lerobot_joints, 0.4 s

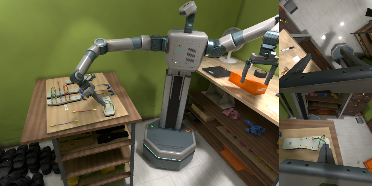R joints 85 75 -108 70 133 -83 -122, 494 -561 104, -10 60 -79, 97 24 6, 2. L joints -21 128 27 117 122 -76 39, 473 380 370, 0 0 -100, 0 -100 0, 128. Torso joints 735. Base. Camera 1527 -204 833, -86 -9 -51, -12 99 4
{"right_j1.pos": 85.5, "right_j2.pos": 75.4, "right_j3.pos": -107.9, "right_j4.pos": 69.7, "right_j5.pos": 133.2, "right_j6.pos": -82.6, "right_j7.pos": -121.6, "right_grip.pos": 2, "left_j1.pos": -21.1, "left_j2.pos": 127.6, "left_j3.pos": 27.5, "left_j4.pos": 117.5, "left_j5.pos": 122.0, "left_j6.pos": -75.8, "left_j7.pos": 39.5, "left_grip.pos": 100, "t1.pos": 735.2, "forward.pos": 0.0, "left.pos": 0.0, "turn_left.pos": 0.0}

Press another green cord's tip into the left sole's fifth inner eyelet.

{"right_j1.pos": 81.9, "right_j2.pos": 71.6, "right_j3.pos": -108.1, "right_j4.pos": 64.2, "right_j5.pos": 134.8, "right_j6.pos": -84.5, "right_j7.pos": -122.6, "right_grip.pos": 0, "left_j1.pos": -21.0, "left_j2.pos": 127.5, "left_j3.pos": 27.5, "left_j4.pos": 117.6, "left_j5.pos": 122.0, "left_j6.pos": -75.9, "left_j7.pos": 39.5, "left_grip.pos": 100, "t1.pos": 735.3, "forward.pos": 0.0, "left.pos": -0.2, "turn_left.pos": 0.0}
